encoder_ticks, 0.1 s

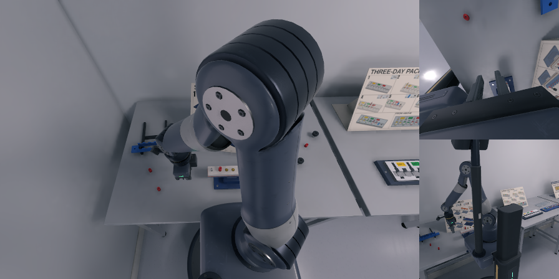R joints -47 27 114 -6 43 -38, 283 220 124, 1 -9 -100, 100 0 1, 28. Torso joints 590. Base. Head -2 56. Camera 12 152 744, 56 -2 -83, -3 -100 0
1510,2350,3345,1983,2541,1613,28,590,0,0,2048,2026,2686

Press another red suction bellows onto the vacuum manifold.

1443,2399,3290,2012,2527,1658,28,590,0,0,2048,2026,2685
